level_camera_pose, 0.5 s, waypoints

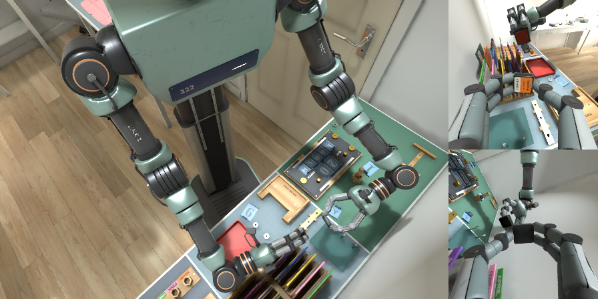R 130 839 189, 90 -5 43, 6 -97 -25, 27, tips 0 -22 145, 12 22 146, -12 22 146. L 235 881 241, -84 34 -42, -42 8 91, 27, tips 0 22 145, 12 -22 146, -12 -22 146. Base. Camera 1069, -8 87 49, 100 10 0
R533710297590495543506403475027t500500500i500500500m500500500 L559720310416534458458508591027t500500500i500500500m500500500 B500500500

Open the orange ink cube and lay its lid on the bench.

R532710297590496543507403475013t500528486i500477491m500477491 L582738322446580473508536593012t500472487i500523491m500525490
